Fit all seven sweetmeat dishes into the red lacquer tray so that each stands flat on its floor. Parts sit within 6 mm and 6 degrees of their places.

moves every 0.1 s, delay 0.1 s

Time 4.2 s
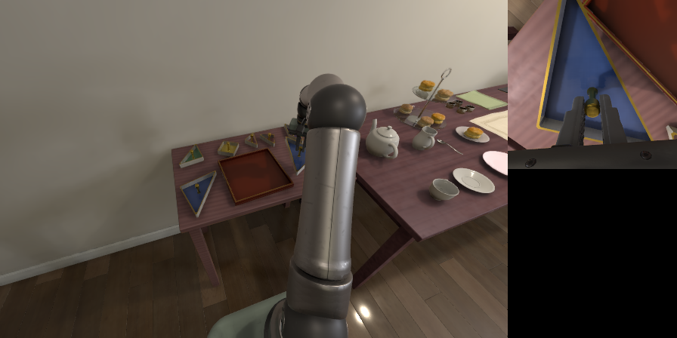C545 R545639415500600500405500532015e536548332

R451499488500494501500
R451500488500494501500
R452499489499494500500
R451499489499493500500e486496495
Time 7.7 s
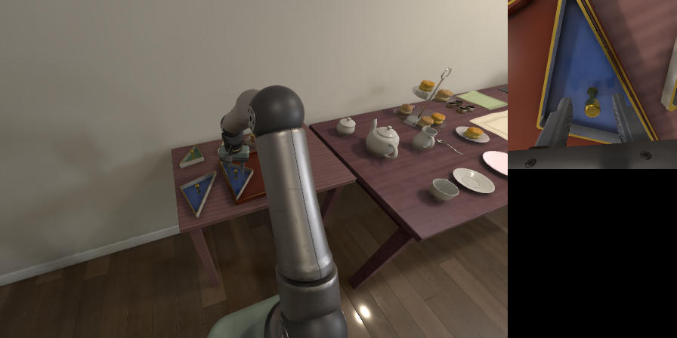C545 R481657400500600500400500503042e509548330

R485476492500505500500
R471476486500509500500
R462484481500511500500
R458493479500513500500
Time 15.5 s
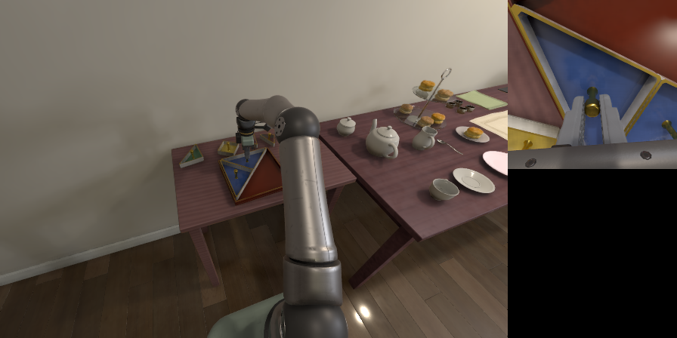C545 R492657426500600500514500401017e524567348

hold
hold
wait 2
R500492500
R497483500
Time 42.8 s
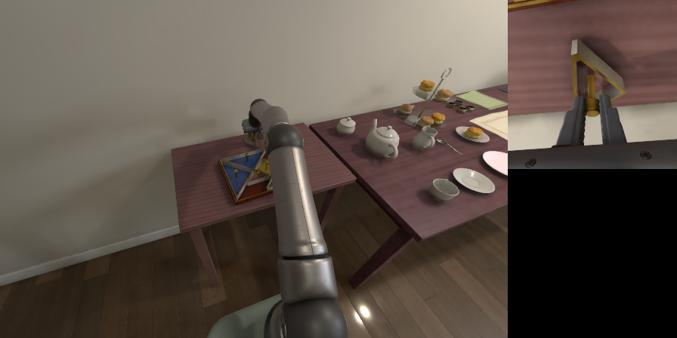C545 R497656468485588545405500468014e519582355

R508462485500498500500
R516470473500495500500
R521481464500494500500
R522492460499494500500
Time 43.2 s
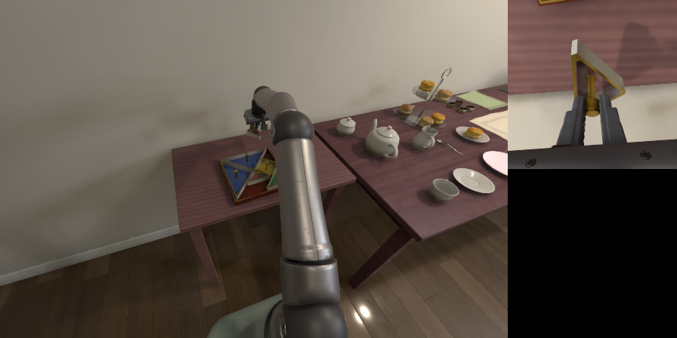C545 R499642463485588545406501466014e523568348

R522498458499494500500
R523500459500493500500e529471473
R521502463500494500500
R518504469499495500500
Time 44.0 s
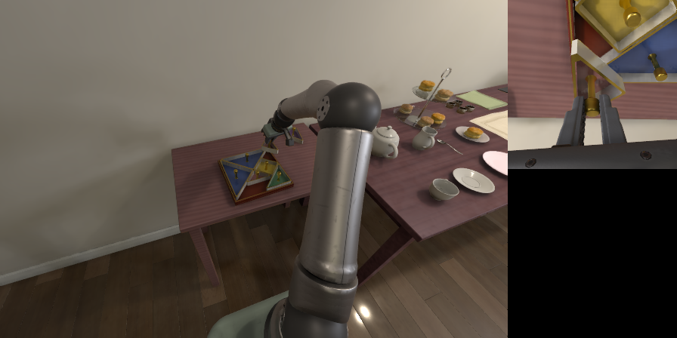C545 R516641433477588541413501451014e541546329

hold
hold
R500509500
R500518500501500500500
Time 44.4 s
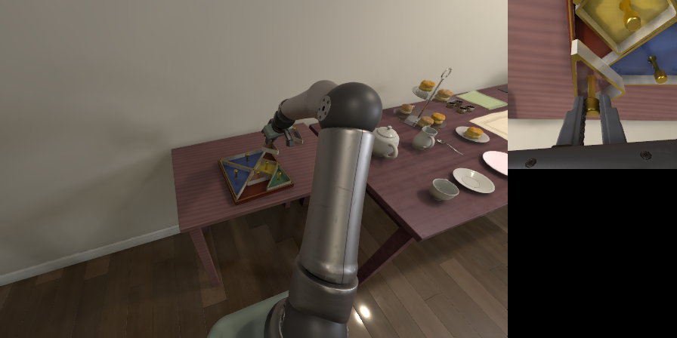C545 R516641432477588541413501451014e541546329

R500523500
R500524500
R500522500
R500518500
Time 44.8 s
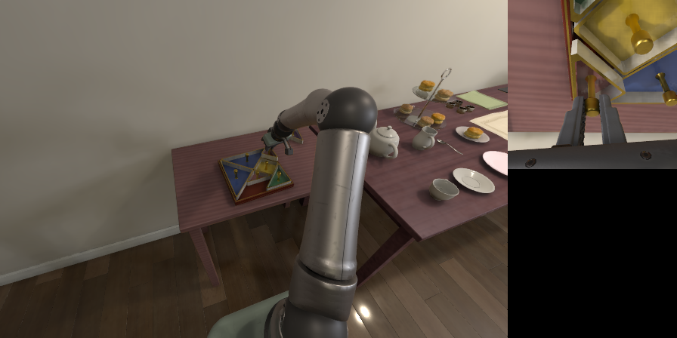C545 R516650432477588542413501451014e542550333

R500512500
R500508500
hold
hold
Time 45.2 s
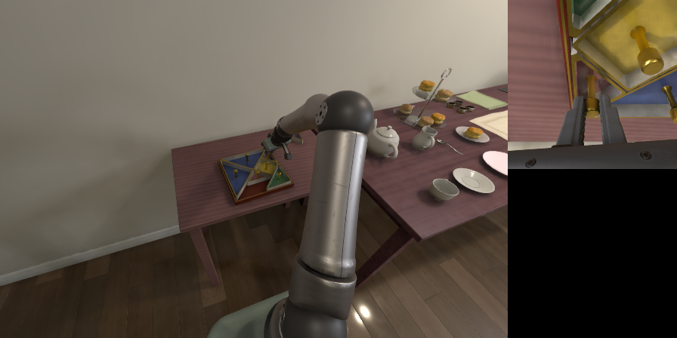C545 R516657432477588542413501451014e542553335

R500500500
hold
R500500500500500500527
hold
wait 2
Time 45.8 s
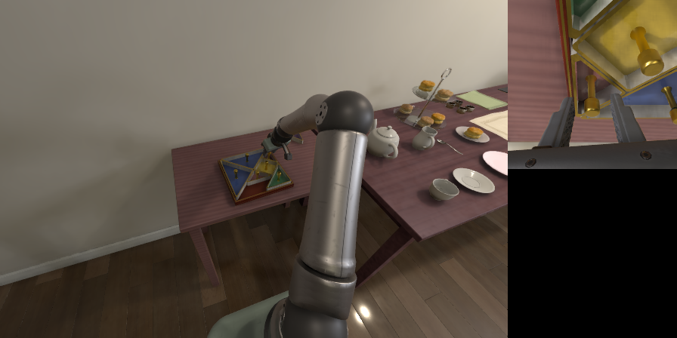C545 R516657432477588542413501451041e542553335

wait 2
R500492500
R502483502
R509476513502503501500
R517475525503506502500
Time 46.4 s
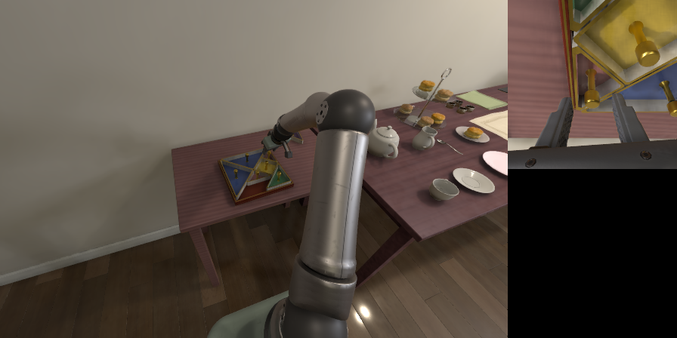C545 R517653433477588542413501451041e542551334

R524483534504509502500
R528492539505510502500
R529498541505510502500
R529500541505511502500
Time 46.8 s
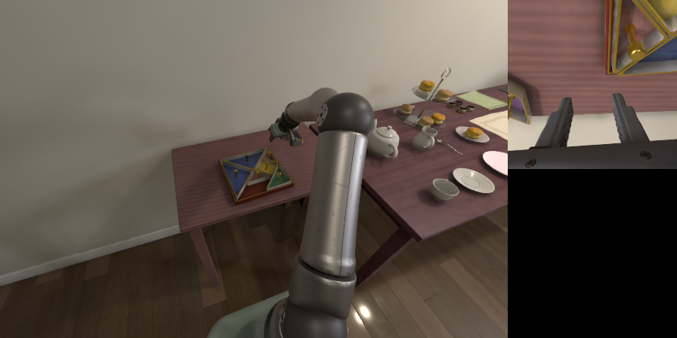C545 R525646445480585548408501460041e543555337

R528500541505511502500
R528500541506510501500
R529500541506510501500
R529502540506511501500
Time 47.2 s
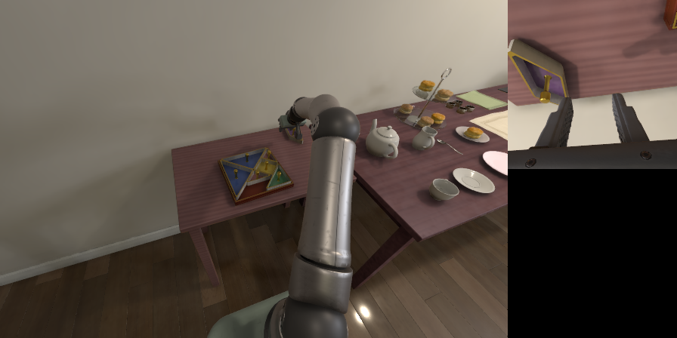C545 R538645463486581557403500476041e544567346

R526506537506510501500
R522510533505508500500
R515512521503506500500
R506511510502503500500
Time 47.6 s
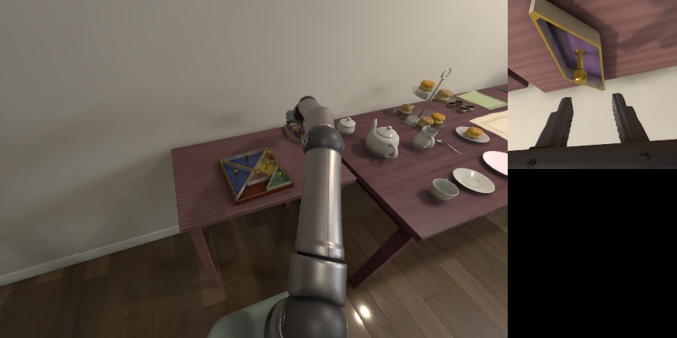C545 R551647482495575565400500492041e544586355

R502505503
hold
hold
hold
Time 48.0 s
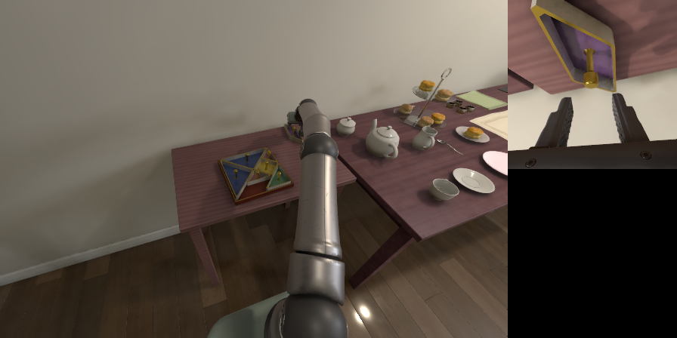C545 R553650484496574567400500494041e543591356

R500507500
R500513500
R500516500
R499515500
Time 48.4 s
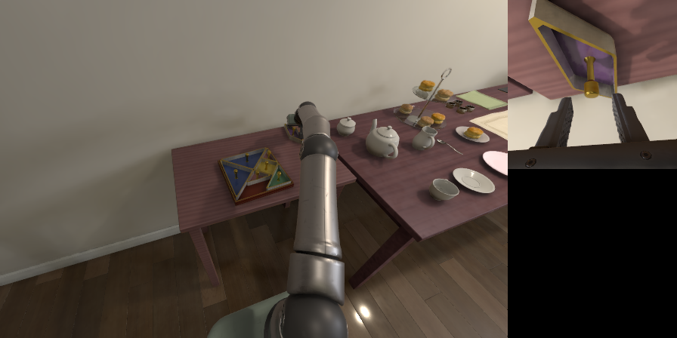C545 R553654484496574567400500494041e544592357

R499511500
R500506500500500500460
R500503500
R500503500
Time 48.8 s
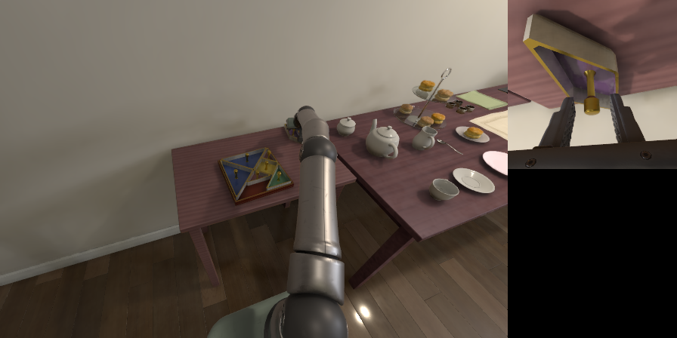C545 R553658484496574567400500494021e544595357

hold
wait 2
R500494500
R500485499
R499469498
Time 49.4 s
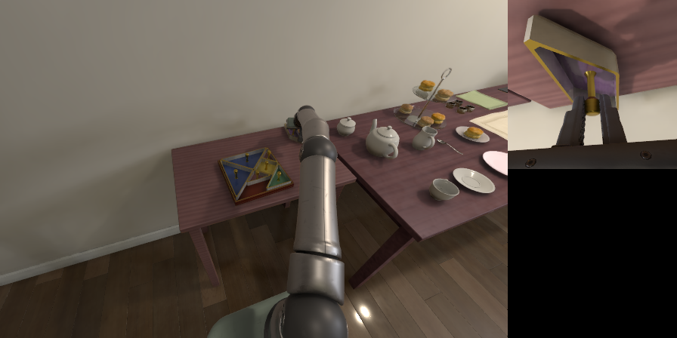C545 R553658484496574567400500494015e544594357

R497459495500502500500
R491461484500507500500
R485470473500511500500
R482482464500513500500
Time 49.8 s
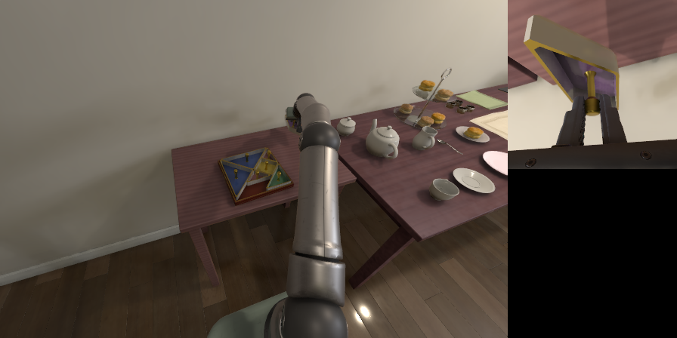C545 R550641479501574567400500502015e541581353

R481494461500515500500
R480499460500516500500
R480500460499516500500
R480500460499516500500
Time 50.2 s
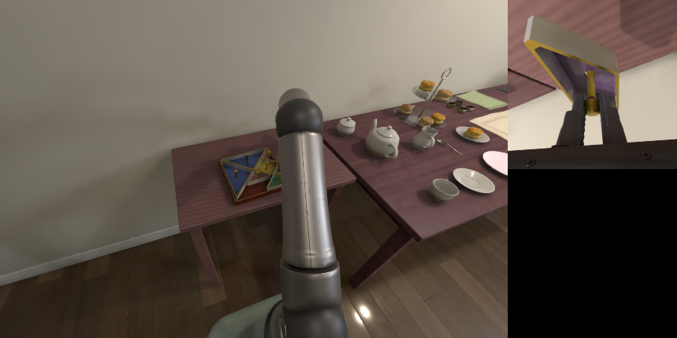C545 R541638461516574565403500524015e523560342

R480500460500516499500
R479500459500516499500
R479500460499516500500
R479499460500516500500
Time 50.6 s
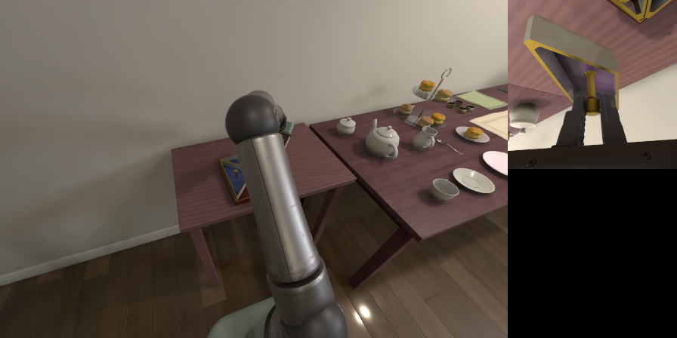C545 R533638445529574560410500544015e499553331

R478500459500516499500
R478500460500516499500
R478500460499516499500
R478500459499516499500
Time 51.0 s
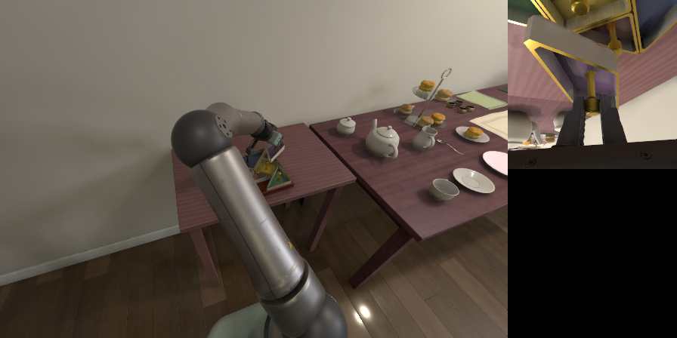C545 R523638425545574550426499567015e479553319

R478501459500516499500
R478501460500516499500
R477500460499516500500
R477500459499516500500
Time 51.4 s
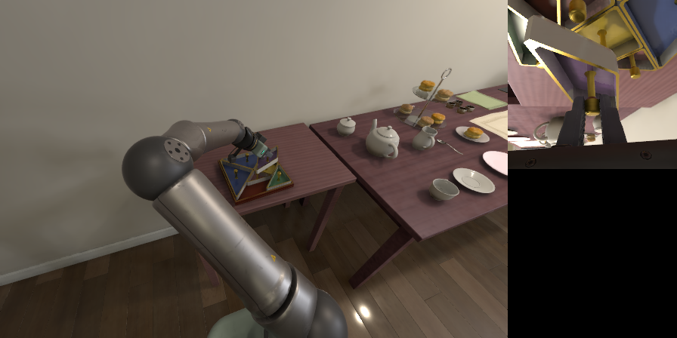C545 R514638406556574538444500583015e464557306

R478501459500515499500
R480503463500514499500
R483504469500512499500
R488505479499508499500
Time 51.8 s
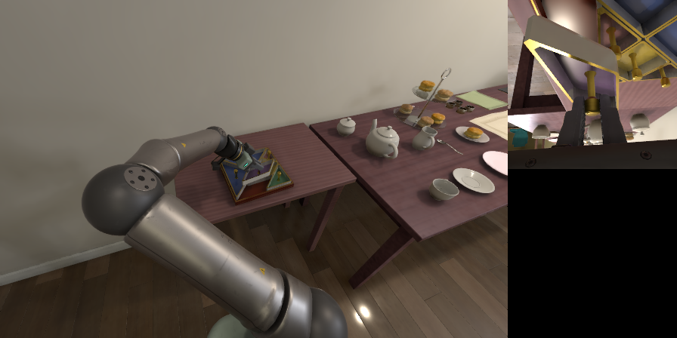C545 R506638391562574526462499592015e455560293

R492505489499505500500
R497504496
hold
R499500500
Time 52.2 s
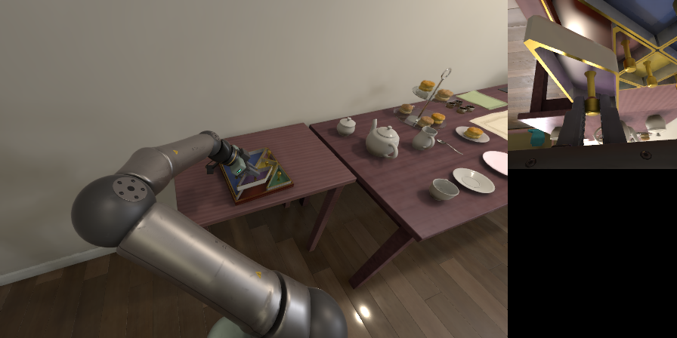C545 R503641385564574520470500595015e452563290

hold
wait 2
R500509500
R500518500
R500523500
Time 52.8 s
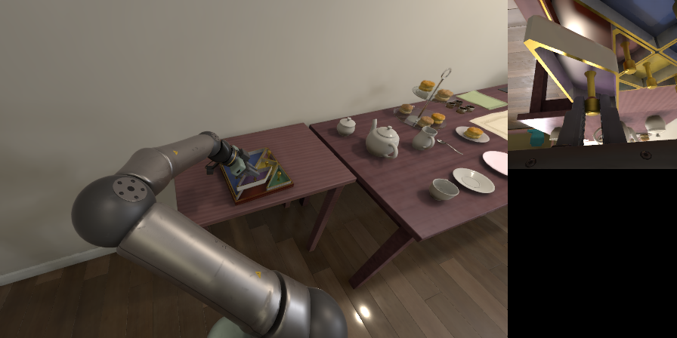C545 R502642385564574520470500595015e451563291

R500523500
R500521500
R500518500
R500513500
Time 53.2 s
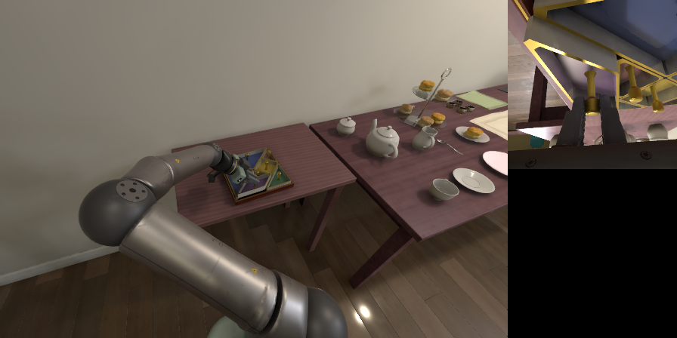C545 R503652385564574520470500595015e449569293

R500508500
hold
hold
R500501500500500500527
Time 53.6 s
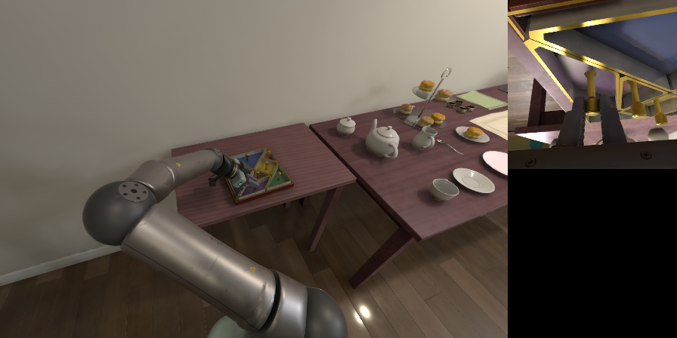C545 R503656385564574520470500595015e448571295

hold
hold
hold
R500498500
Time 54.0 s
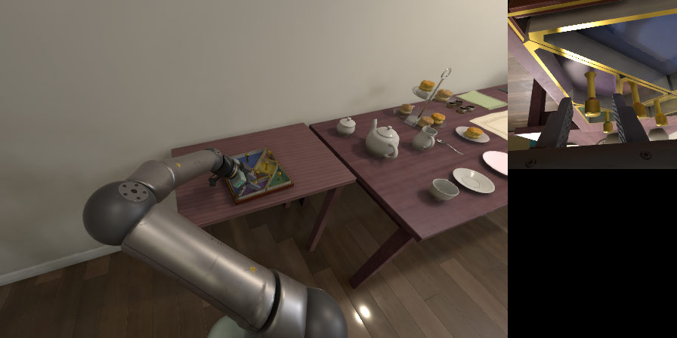C545 R503656385564574520470500595042e448571295

R500491500
R499481500
R496469503499498503500
R492460506498495507500
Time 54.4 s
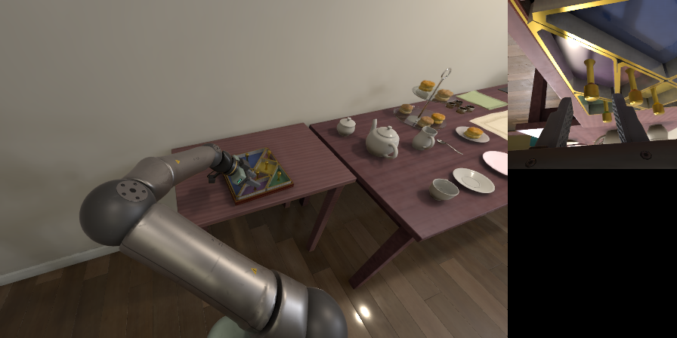C545 R502652385564574520470500595042e449568293

R489460509497493510500
R486465512495492512500
R485469513494491512500
R485472513494491513500
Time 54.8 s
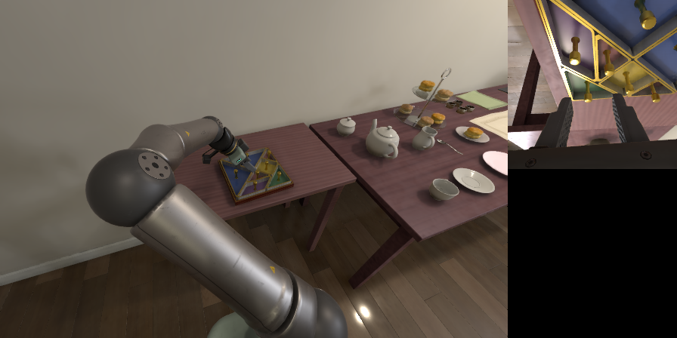C545 R498635389551584522461500592042e461552292

R484475512493491513500
R485476513493490513500
R485478512493491512500
R487481510493492510500
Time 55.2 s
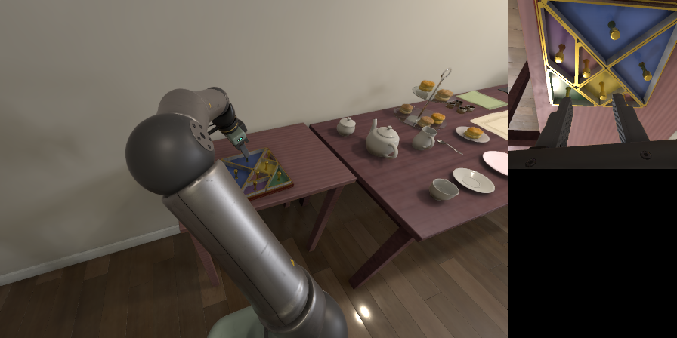C545 R490622395528594518446500584042e475542297

R490487507495494507500
R494492504497497505500
R497496502
hold
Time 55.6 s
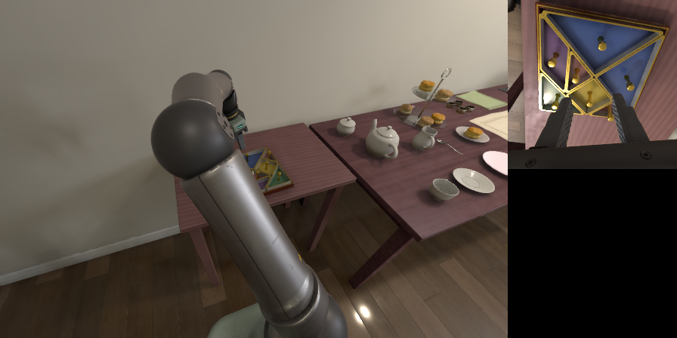C545 R486617398517598513440500580042e481541302

hold
hold
hold
hold
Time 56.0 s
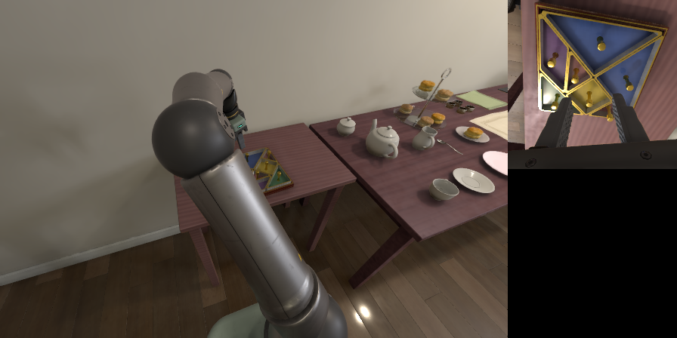C545 R486617398517598513440500580042e481541302

hold
hold
hold
hold
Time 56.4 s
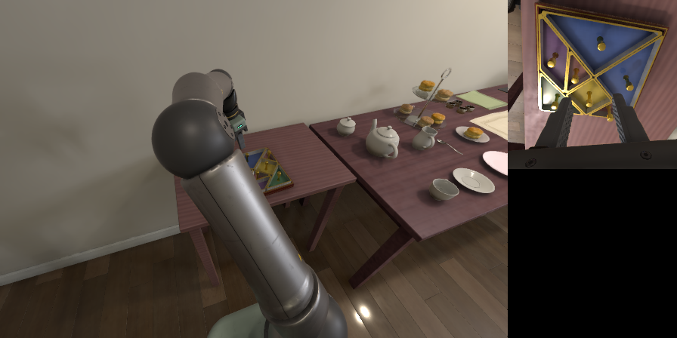C545 R486617398517598513440500580042e481541302

done
